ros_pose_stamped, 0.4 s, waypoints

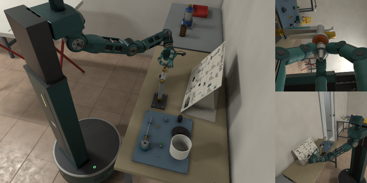R 455 -326 971, -85 -52 2, -29 50 82, 19, tips 0 -17 152, 15 9 152, -16 9 152. Base. Camera -395 -894 1735, 52 49 -70, 70 -72 2
pose: {position: {x: 0.4551, y: -0.3262, z: 0.9708}, orientation: {x: 0.480, y: -0.511, z: -0.145, w: 0.698}}
gripper: {position: 0.0188}
thumb: {thumb_x: 0.0000, thumb_y: -0.0174, thumb_z: 0.1518}
index: {index_x: 0.0151, index_y: 0.0087, index_z: 0.1519}
middle: {middle_x: -0.0159, middle_y: 0.0092, middle_z: 0.1515}
base: {forward: 0.0000, left: 0.0000, turn_left: 0.000}

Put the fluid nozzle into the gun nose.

pose: {position: {x: 0.4532, y: -0.3258, z: 0.9700}, orientation: {x: 0.476, y: -0.522, z: -0.146, w: 0.693}}
gripper: {position: 0.0040}
thumb: {thumb_x: 0.0000, thumb_y: -0.0074, thumb_z: 0.1475}
index: {index_x: 0.0031, index_y: -0.0013, index_z: 0.1449}
middle: {middle_x: -0.0049, middle_y: 0.0012, middle_z: 0.1455}
